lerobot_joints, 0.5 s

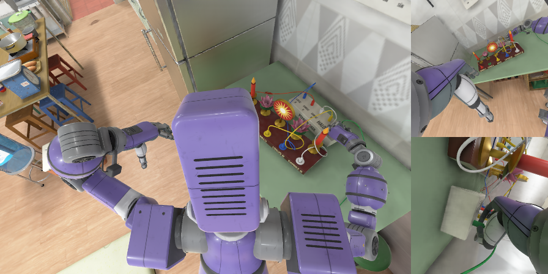R joints 26 40 20 92 83 -38 -123, 567 -474 78, 84 -42 -34, 44 90 0, 1, tips 17 35 105, 20 57 108, 6 45 62, -10 44 55. L joints 127 67 -22 130 124 -111 42, 267 218 429, 0 0 -100, -82 57 0, 96, tips 15 12 123, 21 -106 124, 4 -106 125, -13 -107 122. Torso joints 396. Base. Camera 28 -32 924, 49 19 -85, 8 -98 -17
{"right_j1.pos": 26.4, "right_j2.pos": 39.8, "right_j3.pos": 20.2, "right_j4.pos": 91.8, "right_j5.pos": 83.4, "right_j6.pos": -38.5, "right_j7.pos": -123.2, "right_grip.pos": 1, "right_thumb_x.pos": 16.7, "right_thumb_y.pos": 35.4, "right_thumb_z.pos": 105.3, "right_index_x.pos": 19.6, "right_index_y.pos": 57.4, "right_index_z.pos": 107.8, "right_middle_x.pos": 6.0, "right_middle_y.pos": 44.9, "right_middle_z.pos": 62.2, "right_ring_x.pos": -9.9, "right_ring_y.pos": 43.6, "right_ring_z.pos": 55.3, "left_j1.pos": 126.5, "left_j2.pos": 66.9, "left_j3.pos": -22.1, "left_j4.pos": 130.1, "left_j5.pos": 123.7, "left_j6.pos": -110.9, "left_j7.pos": 42.1, "left_grip.pos": 100, "left_thumb_x.pos": 15.1, "left_thumb_y.pos": 12.1, "left_thumb_z.pos": 123.1, "left_index_x.pos": 21.1, "left_index_y.pos": -105.7, "left_index_z.pos": 124.2, "left_middle_x.pos": 4.0, "left_middle_y.pos": -106.2, "left_middle_z.pos": 125.3, "left_ring_x.pos": -12.5, "left_ring_y.pos": -106.9, "left_ring_z.pos": 121.5, "t1.pos": 395.5, "forward.pos": 0.0, "left.pos": 0.0, "turn_left.pos": 0.0}

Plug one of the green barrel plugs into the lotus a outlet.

{"right_j1.pos": 26.4, "right_j2.pos": 40.1, "right_j3.pos": 20.1, "right_j4.pos": 92.2, "right_j5.pos": 82.8, "right_j6.pos": -38.4, "right_j7.pos": -122.8, "right_grip.pos": 0, "right_thumb_x.pos": 17.8, "right_thumb_y.pos": 42.8, "right_thumb_z.pos": 101.8, "right_index_x.pos": 20.2, "right_index_y.pos": 49.4, "right_index_z.pos": 103.8, "right_middle_x.pos": 6.0, "right_middle_y.pos": 45.0, "right_middle_z.pos": 62.2, "right_ring_x.pos": -9.9, "right_ring_y.pos": 43.7, "right_ring_z.pos": 55.4, "left_j1.pos": 126.4, "left_j2.pos": 67.0, "left_j3.pos": -22.0, "left_j4.pos": 130.1, "left_j5.pos": 123.7, "left_j6.pos": -110.8, "left_j7.pos": 42.0, "left_grip.pos": 100, "left_thumb_x.pos": 15.1, "left_thumb_y.pos": 12.1, "left_thumb_z.pos": 123.1, "left_index_x.pos": 21.1, "left_index_y.pos": -105.7, "left_index_z.pos": 124.2, "left_middle_x.pos": 4.0, "left_middle_y.pos": -106.2, "left_middle_z.pos": 125.3, "left_ring_x.pos": -12.5, "left_ring_y.pos": -106.9, "left_ring_z.pos": 121.5, "t1.pos": 395.8, "forward.pos": 0.0, "left.pos": 0.0, "turn_left.pos": 0.0}
